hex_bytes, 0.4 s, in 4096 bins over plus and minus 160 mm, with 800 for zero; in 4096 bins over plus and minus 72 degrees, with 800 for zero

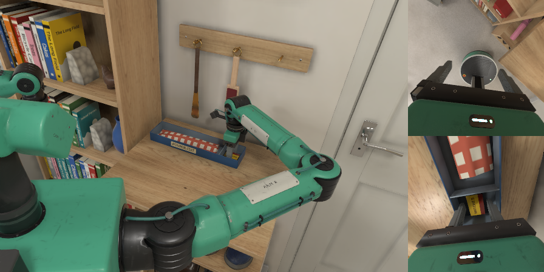R 142 718 879, 1 100 -1, 41 0 91, 51. L -459 580 741, 0 100 0, 100 0 9, 110. Base. Camera 744, 3 59 81, 100 -5 0

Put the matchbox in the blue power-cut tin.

7FB75A4A48008008008A7800800800800800800000800800800
